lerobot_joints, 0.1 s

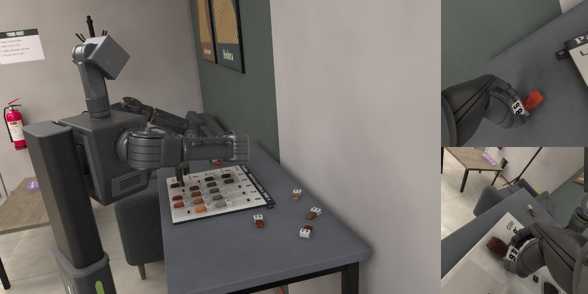R joints 76 9 -101 105 45 -54 49, 387 149 13, 0 1 -100, 49 87 1, 22, tips 11 20 104, 21 54 104, 6 54 103, -9 36 47, -18 35 43. L joints 93 37 -123 76 64 -35 62, 655 241 7, 0 0 -100, -100 -1 0, 25, tips 13 -17 105, 20 -55 106, 6 -55 106, -8 -34 55, -18 -33 50. Torso joints 734. Base. Camera -353 -1023 602, 61 73 -31, 74 -66 -11
{"right_j1.pos": 75.7, "right_j2.pos": 9.1, "right_j3.pos": -100.9, "right_j4.pos": 105.3, "right_j5.pos": 45.0, "right_j6.pos": -53.7, "right_j7.pos": 49.0, "right_grip.pos": 27, "right_thumb_x.pos": 10.9, "right_thumb_y.pos": 19.8, "right_thumb_z.pos": 103.7, "right_index_x.pos": 20.6, "right_index_y.pos": 53.6, "right_index_z.pos": 104.1, "right_middle_x.pos": 6.3, "right_middle_y.pos": 54.4, "right_middle_z.pos": 103.5, "right_ring_x.pos": -8.9, "right_ring_y.pos": 36.1, "right_ring_z.pos": 47.3, "right_little_x.pos": -18.3, "right_little_y.pos": 35.0, "right_little_z.pos": 42.5, "left_j1.pos": 93.1, "left_j2.pos": 37.1, "left_j3.pos": -123.0, "left_j4.pos": 75.6, "left_j5.pos": 63.9, "left_j6.pos": -35.1, "left_j7.pos": 61.6, "left_grip.pos": 31, "left_thumb_x.pos": 12.7, "left_thumb_y.pos": -17.1, "left_thumb_z.pos": 105.2, "left_index_x.pos": 19.9, "left_index_y.pos": -54.9, "left_index_z.pos": 106.0, "left_middle_x.pos": 5.6, "left_middle_y.pos": -54.9, "left_middle_z.pos": 105.9, "left_ring_x.pos": -8.2, "left_ring_y.pos": -34.3, "left_ring_z.pos": 55.0, "left_little_x.pos": -18.2, "left_little_y.pos": -33.2, "left_little_z.pos": 49.5, "t1.pos": 734.2, "forward.pos": 0.0, "left.pos": 0.0, "turn_left.pos": 0.0}

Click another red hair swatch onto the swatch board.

{"right_j1.pos": 74.7, "right_j2.pos": 8.9, "right_j3.pos": -101.8, "right_j4.pos": 104.1, "right_j5.pos": 44.5, "right_j6.pos": -53.0, "right_j7.pos": 48.6, "right_grip.pos": 8, "right_thumb_x.pos": 16.2, "right_thumb_y.pos": 50.4, "right_thumb_z.pos": 91.9, "right_index_x.pos": 18.3, "right_index_y.pos": 41.4, "right_index_z.pos": 100.1, "right_middle_x.pos": 4.8, "right_middle_y.pos": 41.0, "right_middle_z.pos": 98.7, "right_ring_x.pos": -8.6, "right_ring_y.pos": 36.0, "right_ring_z.pos": 47.1, "right_little_x.pos": -17.9, "right_little_y.pos": 35.1, "right_little_z.pos": 42.5, "left_j1.pos": 93.4, "left_j2.pos": 37.0, "left_j3.pos": -122.9, "left_j4.pos": 75.2, "left_j5.pos": 65.0, "left_j6.pos": -35.3, "left_j7.pos": 60.6, "left_grip.pos": 10, "left_thumb_x.pos": 15.2, "left_thumb_y.pos": -43.9, "left_thumb_z.pos": 96.1, "left_index_x.pos": 18.4, "left_index_y.pos": -45.1, "left_index_z.pos": 101.9, "left_middle_x.pos": 4.6, "left_middle_y.pos": -45.5, "left_middle_z.pos": 100.8, "left_ring_x.pos": -8.2, "left_ring_y.pos": -34.3, "left_ring_z.pos": 53.1, "left_little_x.pos": -17.2, "left_little_y.pos": -33.2, "left_little_z.pos": 48.0, "t1.pos": 732.7, "forward.pos": 0.0, "left.pos": -0.2, "turn_left.pos": 0.0}
